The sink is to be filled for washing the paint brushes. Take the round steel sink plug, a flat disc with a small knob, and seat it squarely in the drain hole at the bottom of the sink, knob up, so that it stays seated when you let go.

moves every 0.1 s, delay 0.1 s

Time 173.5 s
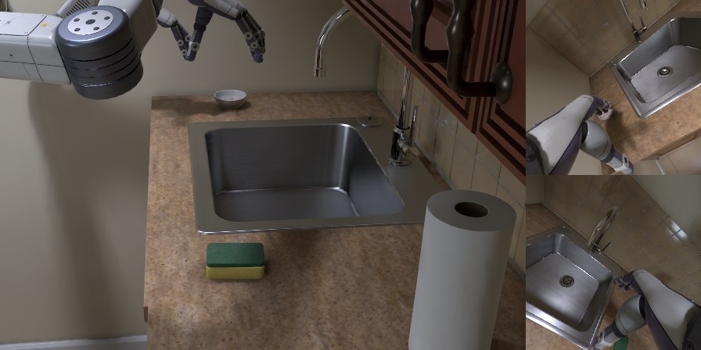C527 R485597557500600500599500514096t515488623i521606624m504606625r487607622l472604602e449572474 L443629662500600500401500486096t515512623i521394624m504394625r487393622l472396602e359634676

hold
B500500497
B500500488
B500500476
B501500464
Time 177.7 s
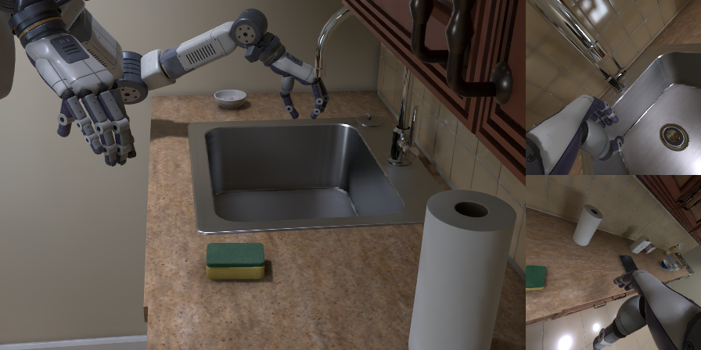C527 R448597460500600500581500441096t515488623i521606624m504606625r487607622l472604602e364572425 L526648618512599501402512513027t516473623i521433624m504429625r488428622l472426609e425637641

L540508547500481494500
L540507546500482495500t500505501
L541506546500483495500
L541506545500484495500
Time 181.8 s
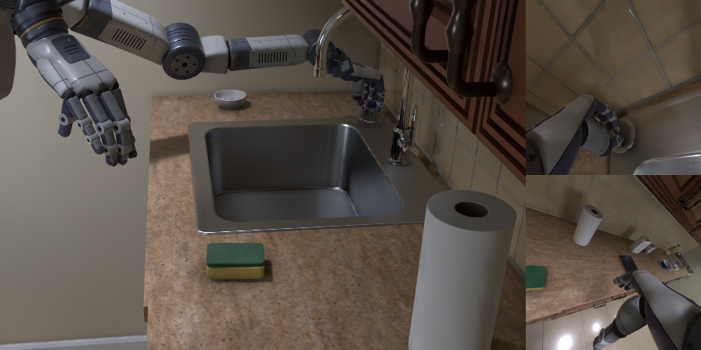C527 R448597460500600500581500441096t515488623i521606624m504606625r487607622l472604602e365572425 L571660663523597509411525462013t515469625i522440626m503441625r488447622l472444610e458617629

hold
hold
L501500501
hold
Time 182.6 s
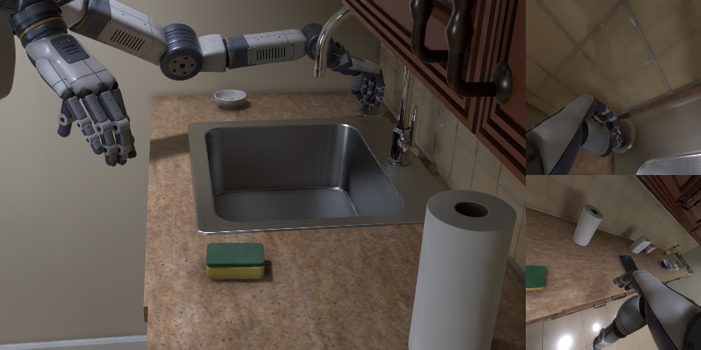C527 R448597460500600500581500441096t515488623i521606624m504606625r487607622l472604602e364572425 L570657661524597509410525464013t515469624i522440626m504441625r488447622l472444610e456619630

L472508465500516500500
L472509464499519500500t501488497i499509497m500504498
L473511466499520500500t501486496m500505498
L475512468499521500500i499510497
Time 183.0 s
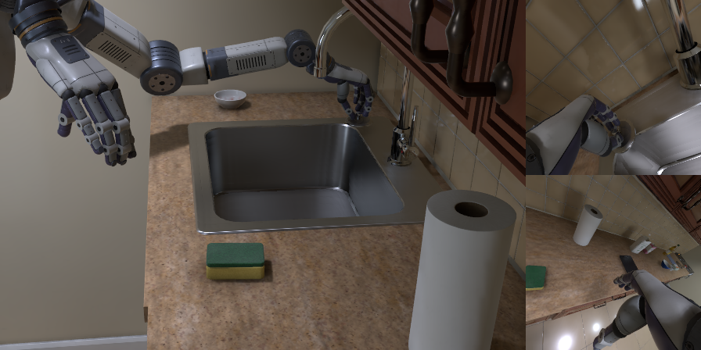C527 R448597460500600500581500441096t515488623i521606624m504606625r487607622l472604602e365572425 L560660648525597504405525482013t515469624i522440626m504441625r488447622l472444610e444629634

L477513470500521500500t502486496
L479514472500521500500
L481514473500521500500
L482514474499521500500
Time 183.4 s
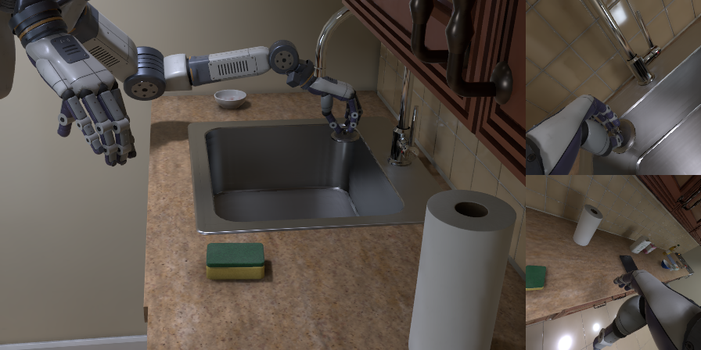C527 R448597460500600500581500441096t515488623i521606624m504606625r487607622l472604602e365572425 L551665636525597498404525508013t515469624i522440626m504441625r488447622l472444610e435633638

L482515475499521500500
L483517476499520500500
L483518476500521501500t502488497i499508497m500503499
L484519476500520501500t502489497
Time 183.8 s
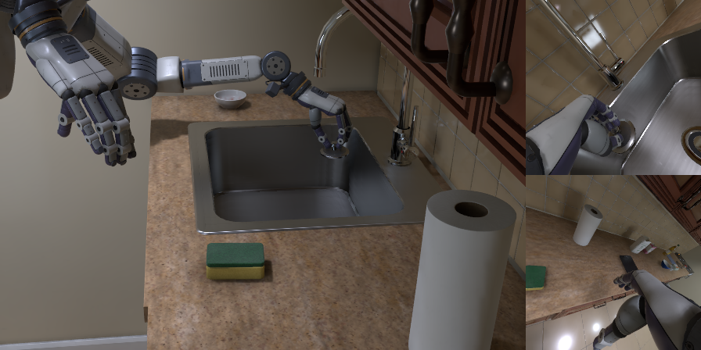C527 R448597460500600500581500441096t515488623i521606624m504606625r487607622l472604602e365572425 L544670626524597490409526534013t515469624i522440626m504441625r488447622l472444610e430634641

L484520476500521500500t501490497i499507497
L484521475500520500500
L485523475500521500500
L485525475500521500500
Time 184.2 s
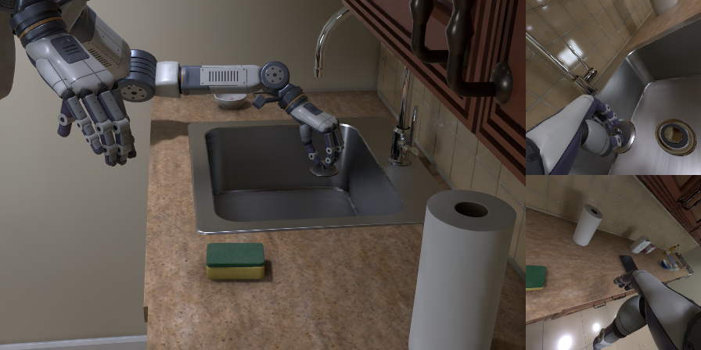C527 R448597460500600500581500441096t515488623i521606624m504606625r487607622l472604602e365572425 L539677618520597485420525554013t515469624i521440625m504442625r488447622l472444610e430635640

L485528474499520500500
L485530473500519500500
L486532475500517500500
L488532479500514500500
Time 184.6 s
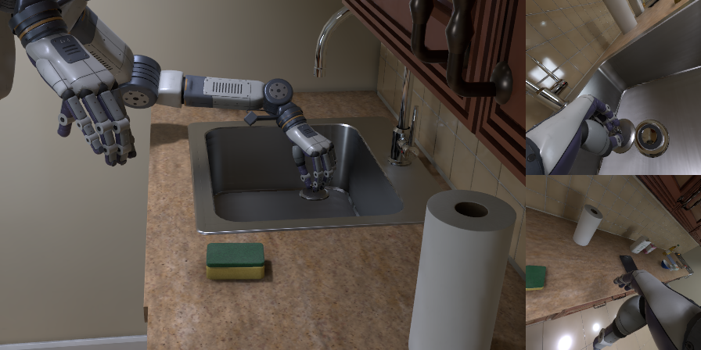C527 R448597460500600500581500441096t515488623i521606624m504606625r487607622l472604602e365572425 L532689606515597480440525576013t515469624i521440625m504442625r488447622l472444610e433638634

L492531485500509500500
L495530491
L498526497
L499522499
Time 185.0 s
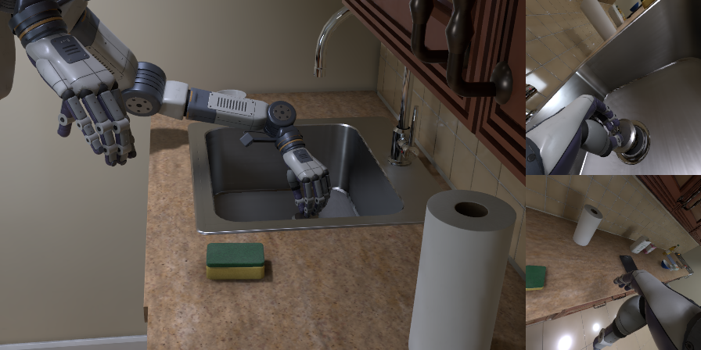C527 R448597460500600500581500441096t515488623i521606624m504606625r487607622l472604602e365572425 L529701600512597478451525583013t515469624i521440625m504442625r488447622l472444610e436639628

L500517500
L500513500
L501508500
hold
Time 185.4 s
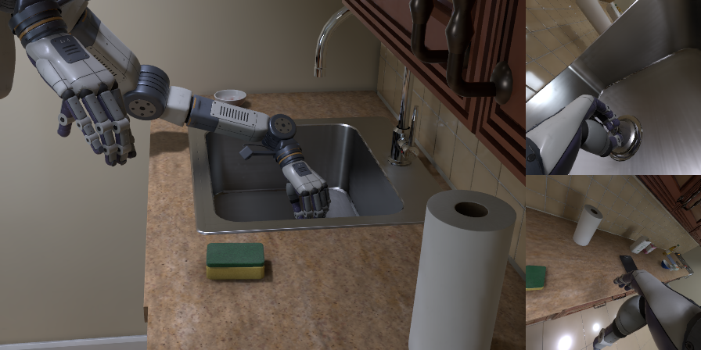C527 R448597460500600500581500441096t515488623i521606624m504606625r487607622l472604602e365572425 L529707599512597478451525583013t515469624i521440625m504441625r488447622l472444610e438640624

Lt501488497i499510497m501504498
Lt501487497
Li499511497m501505498
Lt501490498i499508498m500504499
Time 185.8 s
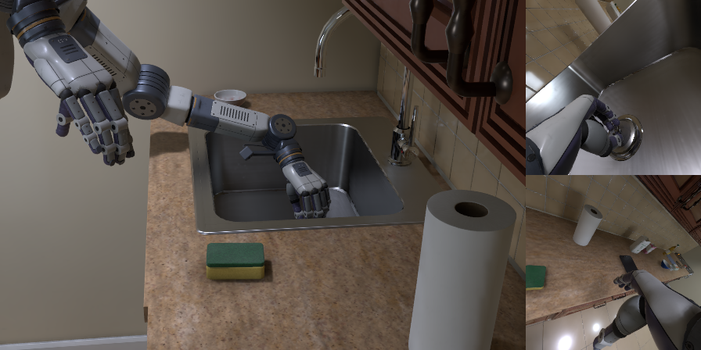C527 R448597460500600500581500441096t515488623i521606624m504606625r487607622l472604602e365572425 L529707600513597478451525583013t515468624i521440625m504441625r488447622l472444610e439639624

L500505500t500497499i500503499m500501499
L500504500t500501500i500499500m500499500r500499500l500499500
Lt500504500i500497500m500497500r500496500l500496500
L500502500t500506500i500495500m500495500r500494500l500494500
L499500500t500509500i500493499m500491499r500490500l500487500
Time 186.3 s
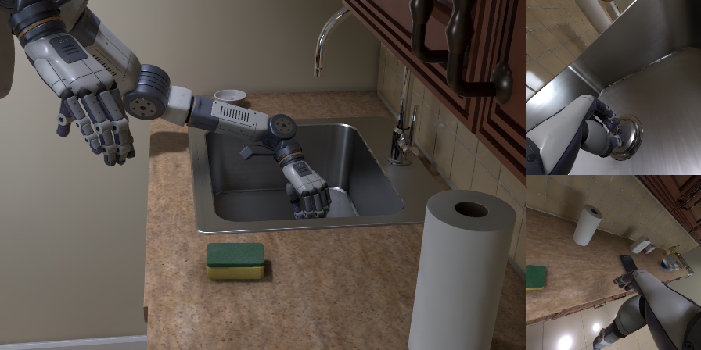C527 R448597460500600500581500441096t515488623i521606624m504606625r487607622l472604602e365572425 L529707600512597478451525583016t516469624i521437626m504439626r488444622l472442610e439640624

L499497500t499510501m500493500r500491500l501491500
L499491501t500513501i500494500m500493500r500488500l501491500
L500483501t500512500r500491500l500493500
L500473503t500503500m500497500r500494500
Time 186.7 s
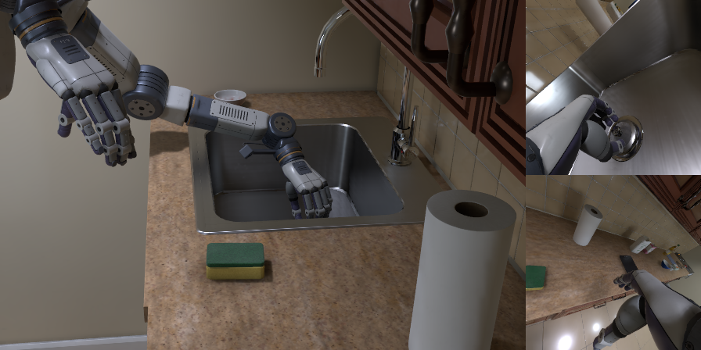C527 R448597460500600500581500441096t515488623i521606624m504606625r487607622l472604602e365572425 L529706600512597478450525583036t515481624i521429625m504429625r488431622l473429610e437640625

L499466504t500497500
L497459508
L496454510t500497500
L495455513
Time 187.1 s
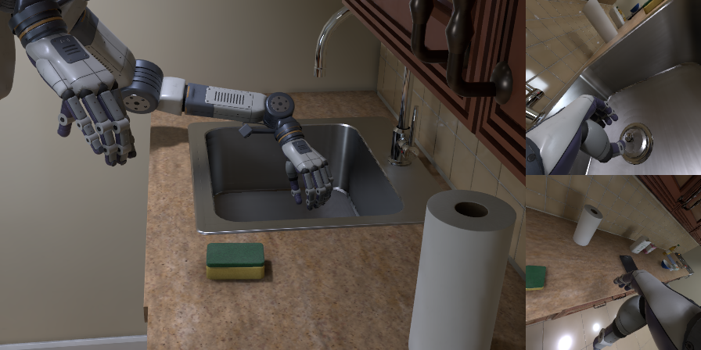C527 R448597460500600500581500441096t515488623i521606624m504606625r487607622l472604602e364572425 L528692602513597478450525583037t515480624i521428626m504428625r488427622l472425610e434639632

L495460512
L495468511
L496475509
L497486505
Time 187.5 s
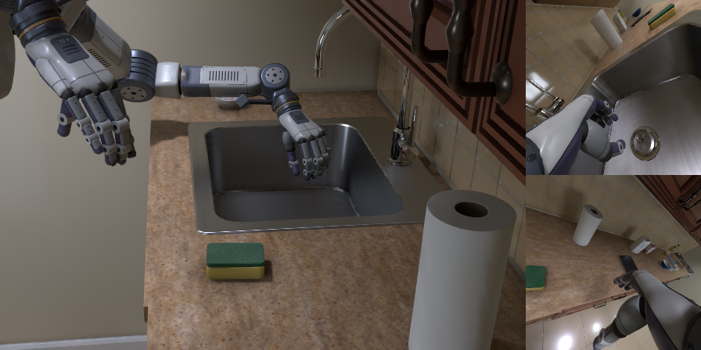C527 R448597460500600500581500441096t515488623i521606624m504606625r487607622l472604602e365572425 L526678606513597478451525583036t515479624i521428626m504428625r488427622l472425610e430635640

hold
hold
hold
hold
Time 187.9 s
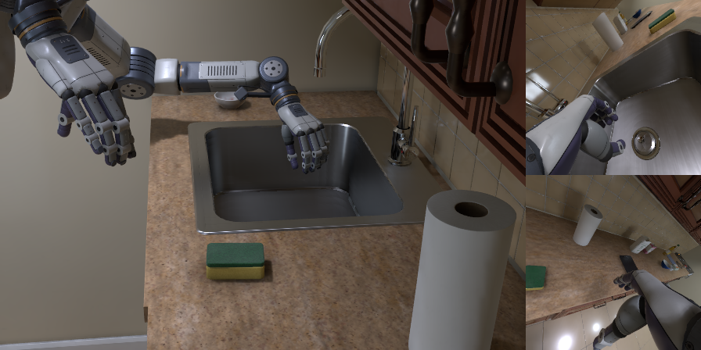C527 R448597460500600500581500441096t515488623i521606624m504606625r487607622l472604602e365572425 L525675607512597478451525583036t515479624i521428626m504428625r488427622l472425610e430634641

hold
hold
hold
hold
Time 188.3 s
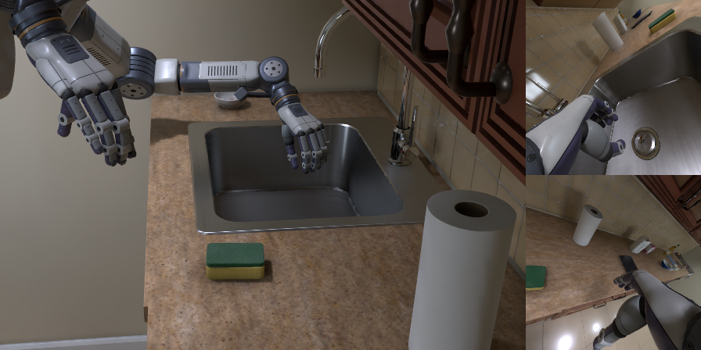C527 R448597460500600500581500441096t515488623i521606624m504606625r487607622l472604602e365572425 L525675607512597478451525583036t515479624i521428626m504428625r488427622l472425610e430634641

hold
hold
hold
hold
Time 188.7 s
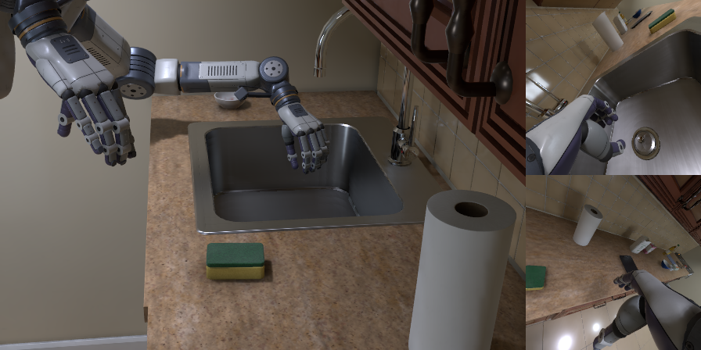C527 R448597460500600500581500441096t515488623i521606624m504606625r487607622l472604602e365572425 L525675607512597478451525583036t515479624i521428626m504428625r488427622l472425610e430634641

done
